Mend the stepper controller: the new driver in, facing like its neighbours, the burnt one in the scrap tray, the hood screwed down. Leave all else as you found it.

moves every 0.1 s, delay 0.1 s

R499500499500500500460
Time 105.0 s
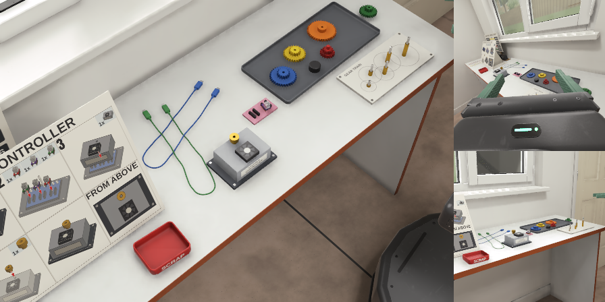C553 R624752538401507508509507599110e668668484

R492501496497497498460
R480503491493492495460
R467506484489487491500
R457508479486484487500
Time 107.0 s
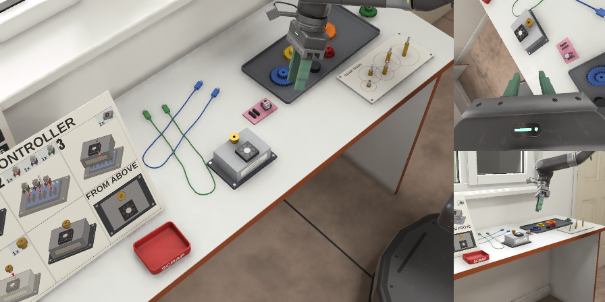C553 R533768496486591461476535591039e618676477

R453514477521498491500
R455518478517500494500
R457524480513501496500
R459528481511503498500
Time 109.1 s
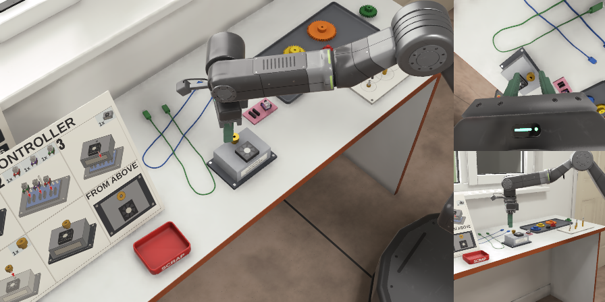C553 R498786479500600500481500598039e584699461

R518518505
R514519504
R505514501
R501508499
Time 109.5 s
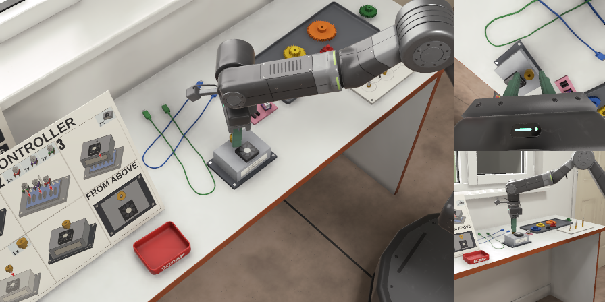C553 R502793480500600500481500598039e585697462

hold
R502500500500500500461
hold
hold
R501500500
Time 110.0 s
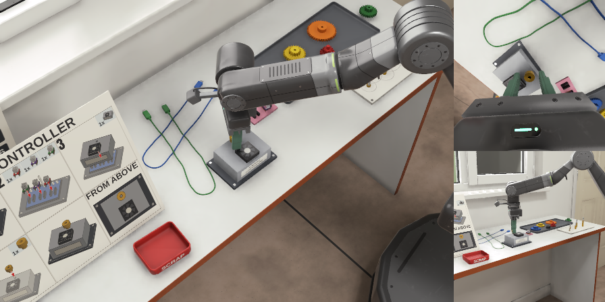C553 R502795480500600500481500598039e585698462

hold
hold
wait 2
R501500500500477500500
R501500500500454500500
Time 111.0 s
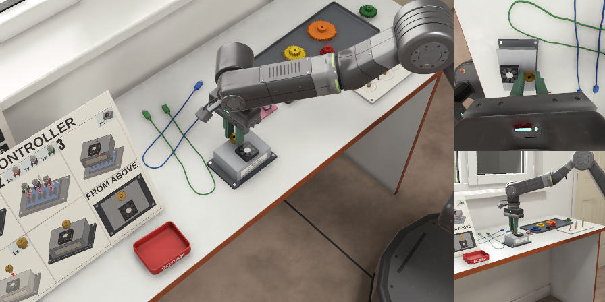C553 R502795480500600500419500559021e585698462

R501500499500444500500
R501500499500443500500
R501500499500443500500
R502500500500444500500
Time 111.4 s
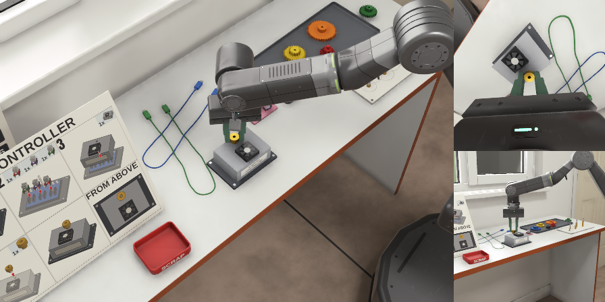C553 R502795480500600500402500479021e585698461

R502500500500444500500
R502500500500443500500
R502500500500443500500
R502500500500444500500
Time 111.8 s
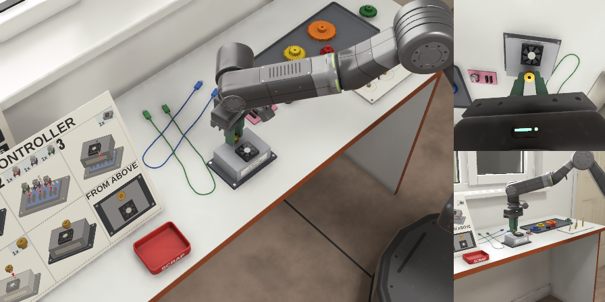C553 R502794480500600500450500413021e585698461

R502500500500444500500
R502500500500444500500
R502500500500444500500
R502500500500443500500
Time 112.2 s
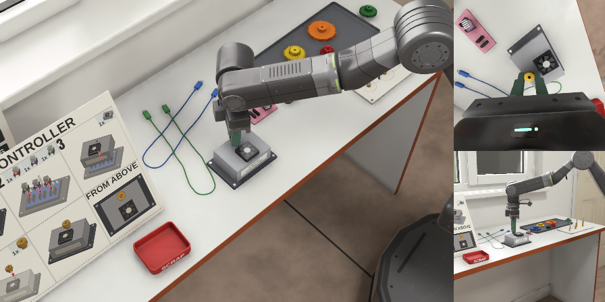C553 R502794480500600500530500405021e585697461

R502500500500443500500
R502500500500444500500
R502500500500444500500
R502500500500443500500
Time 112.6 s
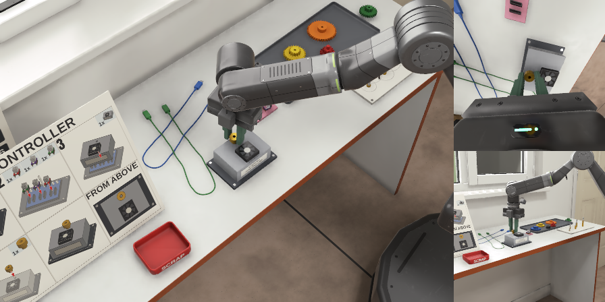C553 R502794480500600500591500459021e585697462

R502500500500443500500
R501500500500444500500
R501500500500444500500
R501500500500444500500
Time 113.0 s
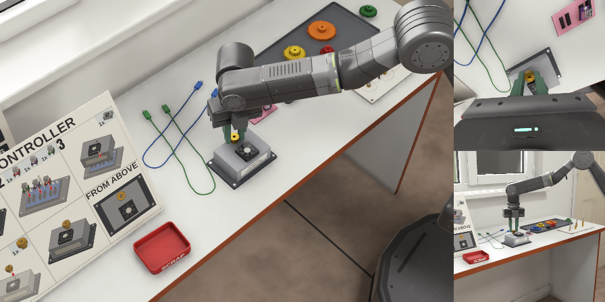C553 R502794480500600500591500540021e585698462

R501500500500444500500
R501500500500447500500
R501500500500466500500
hold
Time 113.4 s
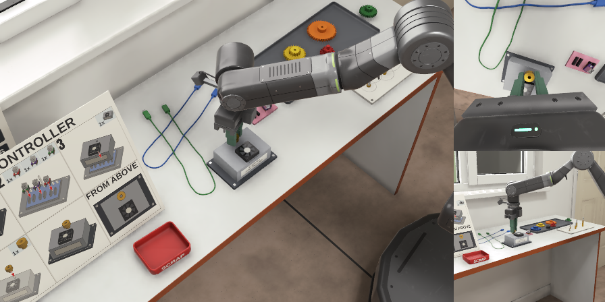C553 R502794480500600500533500594021e585698462

hold
hold
R501500500500499500510
R501500500500499500509
hold
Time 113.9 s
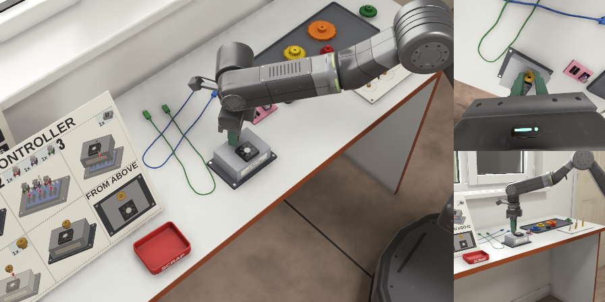C553 R502794480500600500523500597021e585698462

hold
hold
hold
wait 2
R501499500500524501500
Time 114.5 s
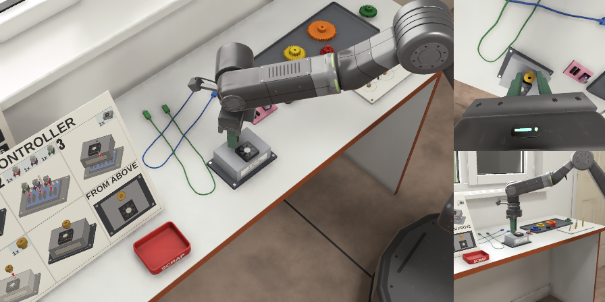C553 R502795480501600500522500597030e585698462

R501499500500547501500
R501499500500555500500
R501499500500555500500
R501499500500556500500
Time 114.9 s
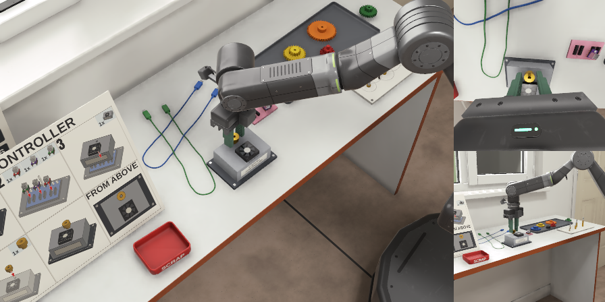C553 R502795480500600500570500571030e585698462

R502499500500556500500
R501499501500556500500
R501499501500556500500
R501499499500556500500
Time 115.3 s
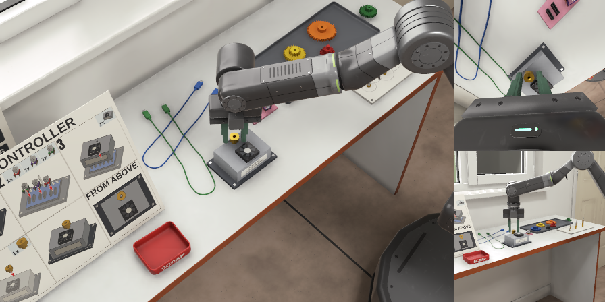C553 R502795480500600500600500495030e585698462

R501499498500555500500
R501499497499555500500
R501499498499556500500
R501499498500556500500
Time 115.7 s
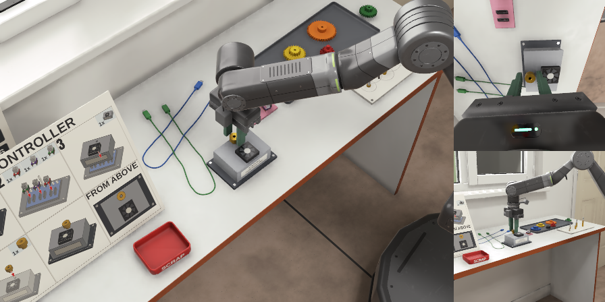C553 R502795481500600500564500423029e585698462

R501500497500556500500
R501500497499556500500
R501500499499556500500
R501499500500556500500
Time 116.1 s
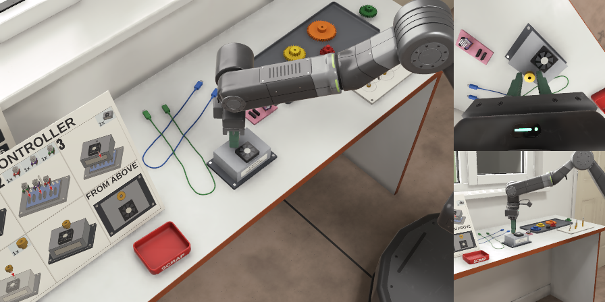C553 R502795480500600500485500401029e585698461

R502499501500556500500
R502499500500556501500
R501499501500556501500
R501499500500555500500
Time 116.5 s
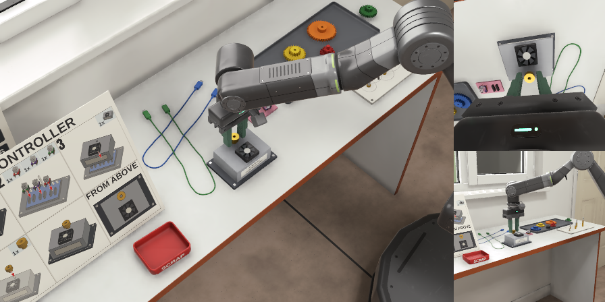C553 R502795480500600500417500445030e585698461

R501499500500555500500
R501499500500556500500
R501499499500556500500
R501499498500556501500
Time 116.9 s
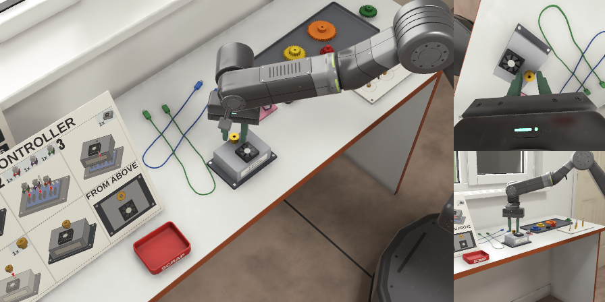C553 R502795481500600500403500525029e585698462

R501499497499556501500
R501499498499556500500
R501499498499552500500
R501499497500533500471
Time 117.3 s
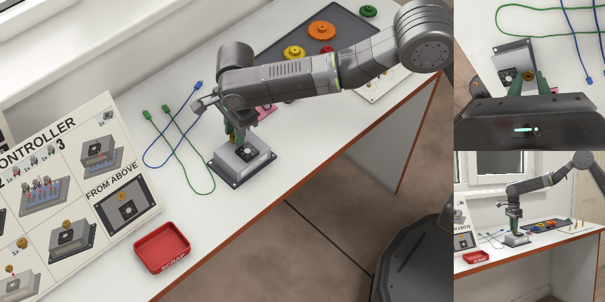C553 R502795481500600500454500589029e585698462

hold
hold
hold
hold
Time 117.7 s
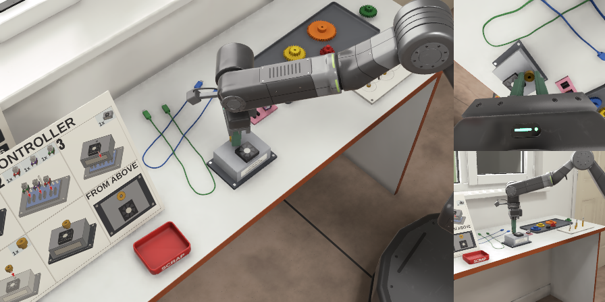C553 R502795480501600500481500598020e585698461

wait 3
R501499500500476501500
R501499500499453501500
R501499500499445500500
R501499500500444500500
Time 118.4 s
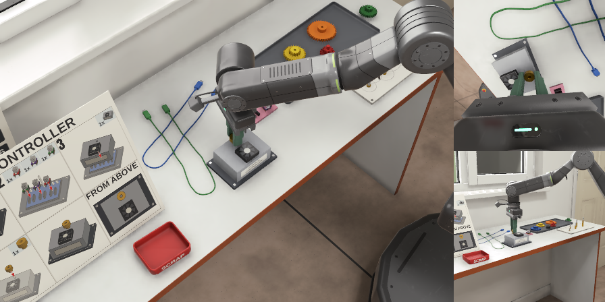C553 R502795480500600500450500586020e585697462

R501499499500444500500
R501499499500444500500
R501499499500445500500
R501499499500445500500
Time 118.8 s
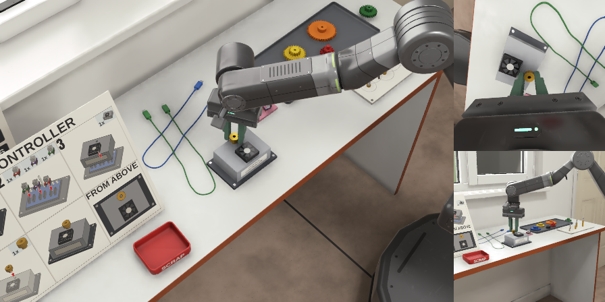C553 R502795480500600500402500520020e585698462

R502499499500444500500
R502499499500444500500
R502499499500444500500
R502499499500444500500
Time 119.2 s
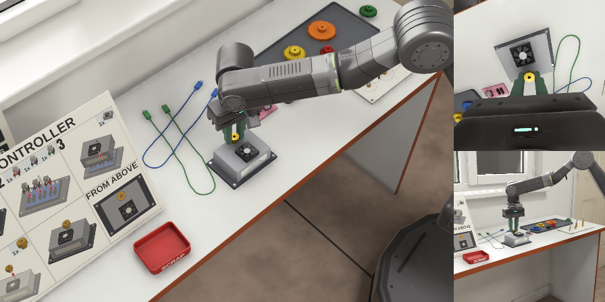C553 R502794480500600500419500441020e585697461

R502499500500444499500
R502499500500444499500
R502499500500444500500
R502499500500445500500
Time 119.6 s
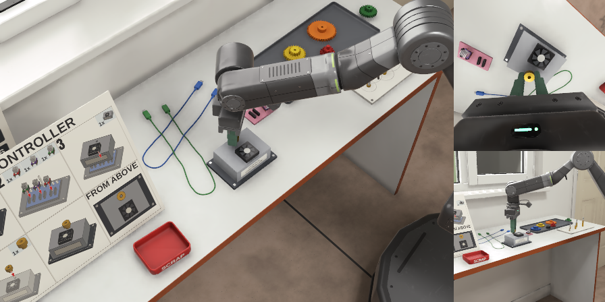C553 R502794480500600500490500400020e585698461

R502499500500445500500
R502499500500444500500
R502499500500444500500
R502500501500444500500
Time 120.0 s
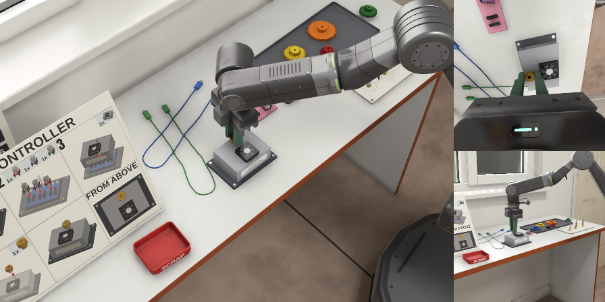C553 R502794480500600500567500426020e585698462

R502499501501444500500
R502499501501444500500
R502499501500444500500
R502499501500445500500
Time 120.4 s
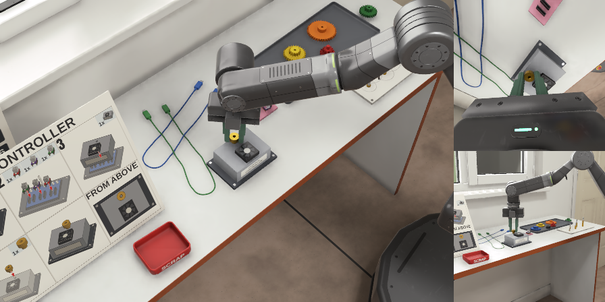C553 R502794480500600500600500501020e585698461

R501499501500445500500
R501499501500444500500
R501499501500444501500
R501499501500448501500
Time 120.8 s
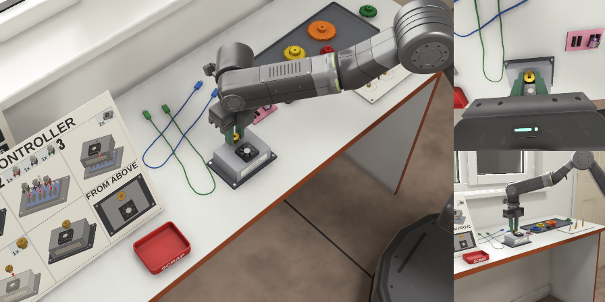C553 R502794480500600500567500575020e585698462

R501499501500468500500
R501499500500488500500
hold
hold
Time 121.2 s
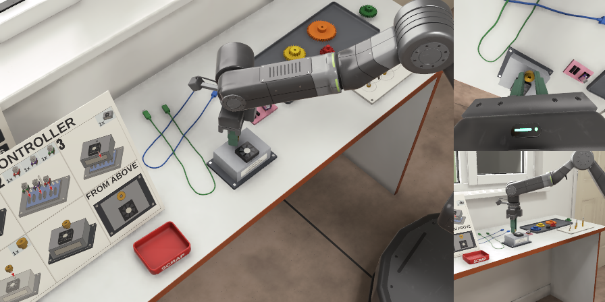C553 R502794480500600500523500597020e585698462

R501499500500501500510
R501499501500500500509
hold
hold
R501500500500504501500
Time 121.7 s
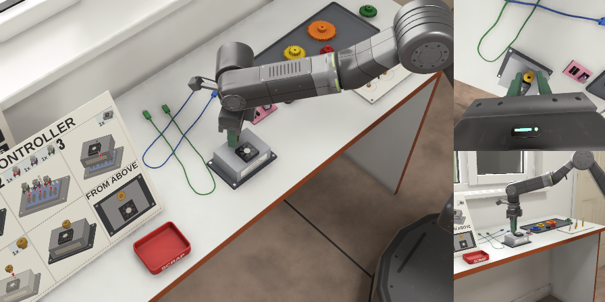C553 R502794480500600500522500597030e585698462

R501499499500524501500
R501499499500545500500
R501499500500554500500
R501499501500555500500
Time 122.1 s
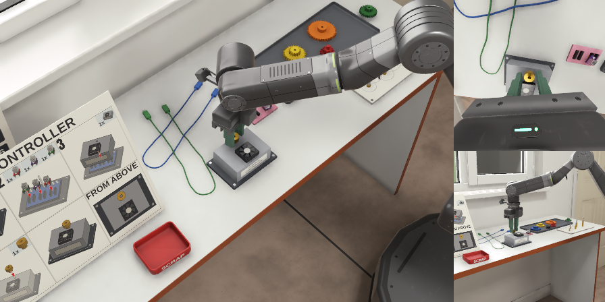C553 R502795480500600500563500578029e585697462

R501499500500555500500
R501499500500556500500
R501499500500556500500
R501499500500556500500
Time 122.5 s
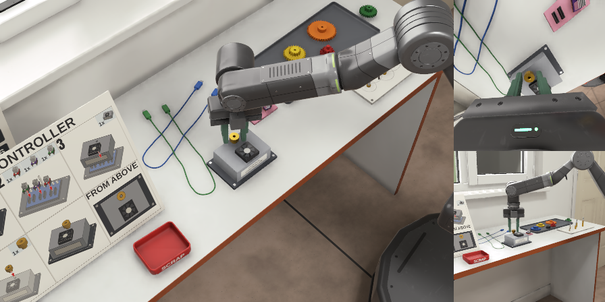C553 R502795480500600500600500506029e585698461

R501499500500556500500
R501499500500555500500
R501499500500555500500
R502499500500556500500
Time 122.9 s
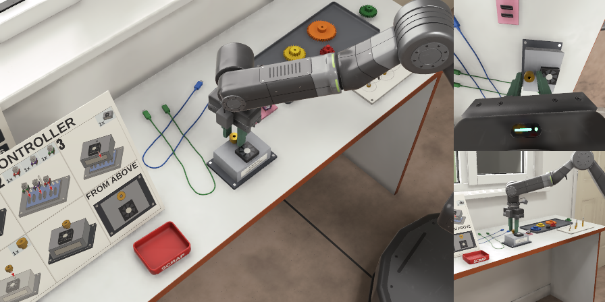C553 R502795480500600500572500430029e585698461

R502499500500556500500
R501499500500556500500
R501499500500556500500
R501499501500555500500
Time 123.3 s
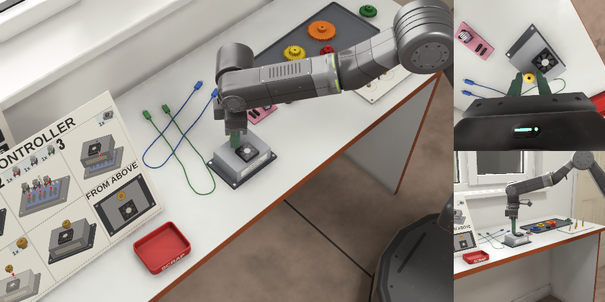C553 R502795480500600500495500400029e585698461

R501499501500555501500
R501499500500556501500
R501499500500556500500
R501499500500556500500
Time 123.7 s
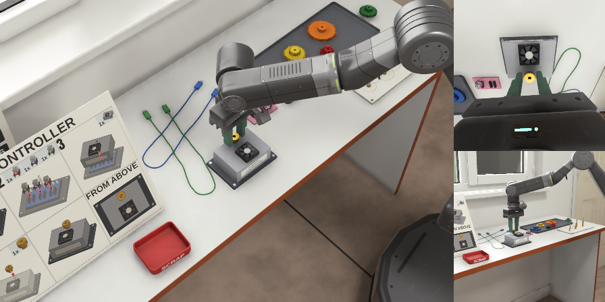C553 R502795480500600500423500436029e585697461

R501499500500556500500
R502498500500555500500
R501499500500555501500
R501499500500556501500
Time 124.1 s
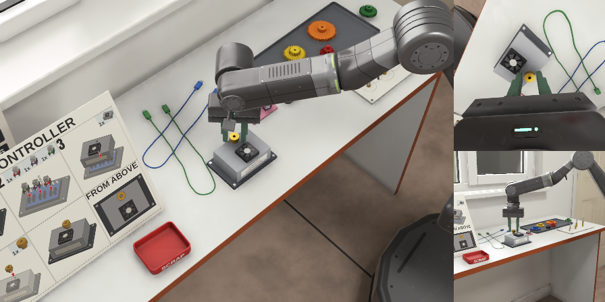C553 R502794480501600500401501514029e585698461

R501499500500556500500
R501499500500556500500
R501499500500556500500
R501499500500552501500
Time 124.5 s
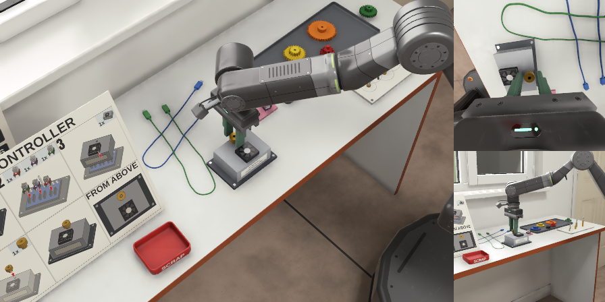C553 R502795480501600500445500584029e585698461

R501499500500532501500
R502499500500511500500
hold
R501499501500500500471
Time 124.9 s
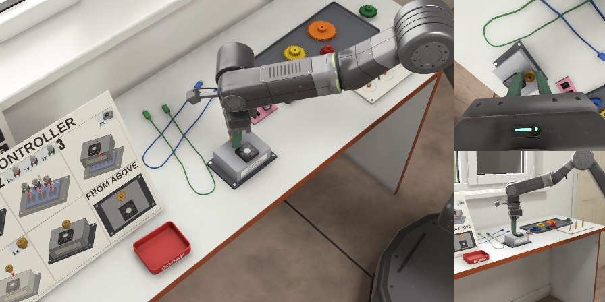C553 R502795480500600500481500598029e585698461

hold
R501499500
hold
hold
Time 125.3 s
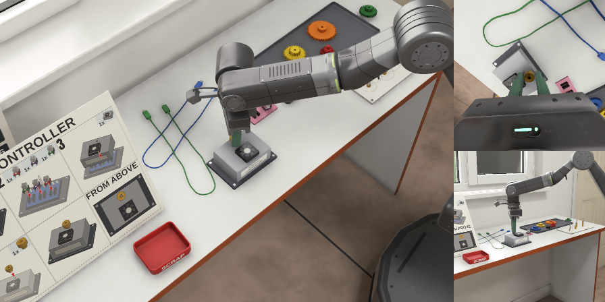C553 R502795480500600500481500598020e585698462

hold
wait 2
R501499500500477500500
R501499500500453500500
R501499500500445500500
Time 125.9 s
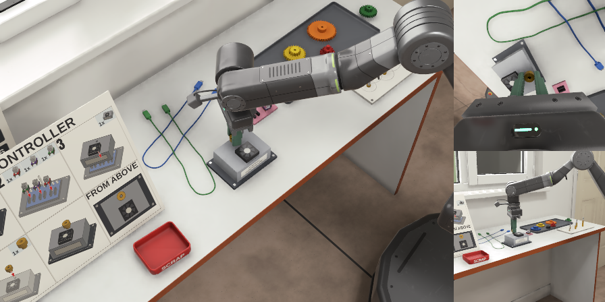C553 R502794480500600500459500591020e585698461

R501499500500445500500
R501499500500444500500
R501498500500444500500
R501498500500444500500
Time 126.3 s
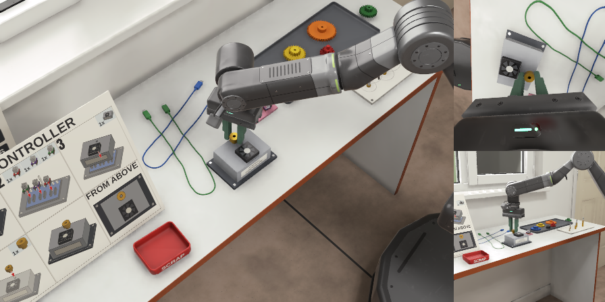C553 R502794480500600500405500531020e585698461

R501498500500444500500
R502498500500444500500
R502498500500445500500
R502498500500445500500
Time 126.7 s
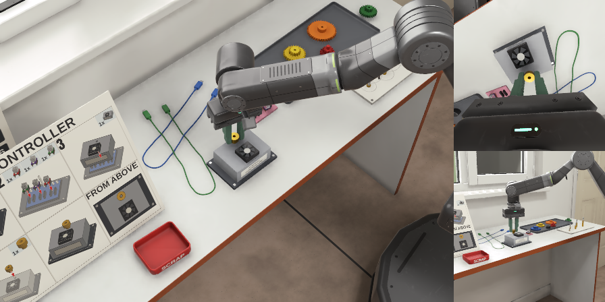C553 R502794480500600500414500450020e585697461

R502498500500444500500
R502498500500444500500
R502498500500444500500
R502498500500444500500
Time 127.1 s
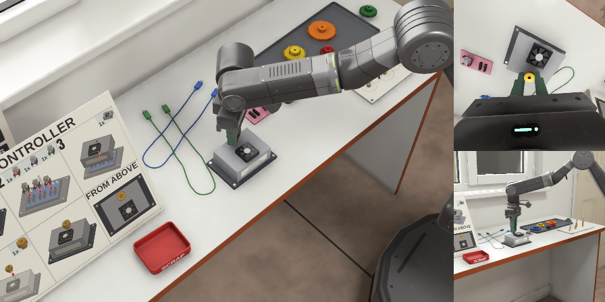C553 R502794480500600500479500402020e585697461

R502498500500444500500
R502498500500444500500
R502497500500445500500
R502497500500445500500
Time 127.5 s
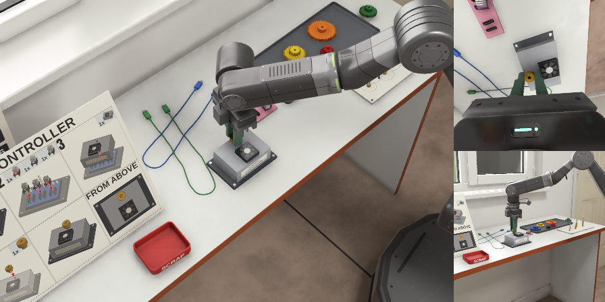C553 R502794480500600500559500419020e585697462

R502497500500444500500
R502497500500444500500
R502497500500444500500
R502497500500444500500
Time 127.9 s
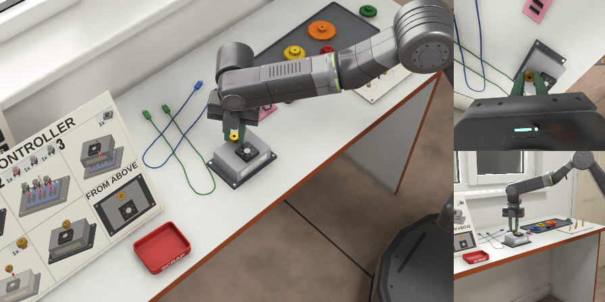C553 R502794480500600500599500490020e585697462

R501497500500444500500
R501497500500444500500
R501497500500445501500
R501497500500445501500
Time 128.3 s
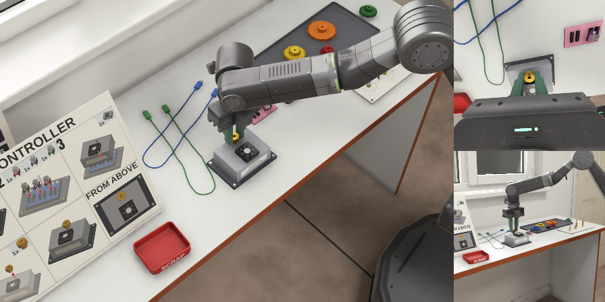C553 R502794480500600500574500567020e585698462

R501497500500448500500
R501497500500467500500
hold
R501497500500498500500
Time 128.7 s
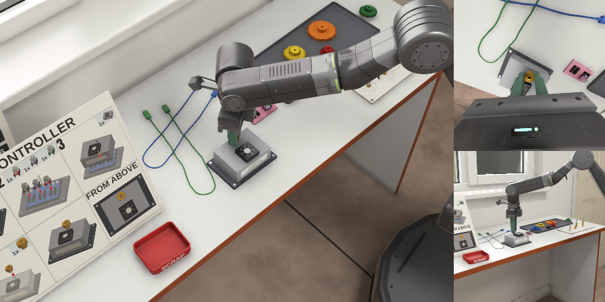C553 R502794480500600500523500597020e585698461

hold
hold
R501497500500500500510
hold
hold
